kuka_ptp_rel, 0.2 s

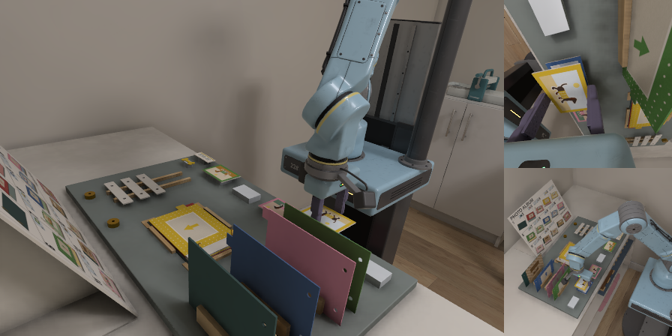R joints -43 36 -15 112 5 40 97, 458 251 85, -1 0 -100, 100 1 -1, 59. Torso joints 505. Base. Camera 902 559 410, -61 -67 -41, -76 65 6

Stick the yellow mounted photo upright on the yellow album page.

PTP_REL {A1 6.19, A2 -1.78, A3 0.32, A4 3.70, A5 0.64, A6 -2.52, A7 -5.82}
GRIP(54.6)
